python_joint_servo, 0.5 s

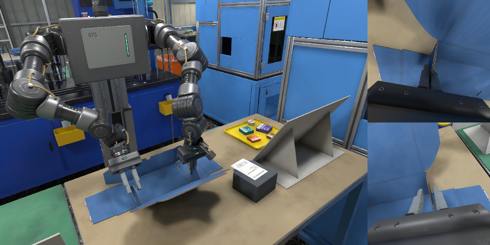R joints 72 15 -116 92 -32 -63 -37, 602 -83 68, 74 5 -67, 7 -100 0, 25. L joints 81 2 -127 48 -61 25 -34, 590 151 49, -16 -1 -99, 7 -100 0, 2. Torso joints 835. Base. Camera 1286 -211 633, -81 39 -43, 45 89 -4
right.servo_j([1.258, 0.261, -2.023, 1.613, -0.556, -1.092, -0.650])
right.gripper.move(0.025)
left.servo_j([1.422, 0.035, -2.211, 0.835, -1.066, 0.429, -0.590])
left.gripper.move(0.002)
torso.move(0.835)
base.move(0.000, 0.000, 0.000)

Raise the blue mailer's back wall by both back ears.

right.servo_j([1.068, 0.402, -1.499, 1.888, -1.280, -1.045, 0.080])
left.servo_j([1.436, 0.227, -2.125, 1.398, -0.913, -0.233, -0.312])
left.gripper.move(0.001)
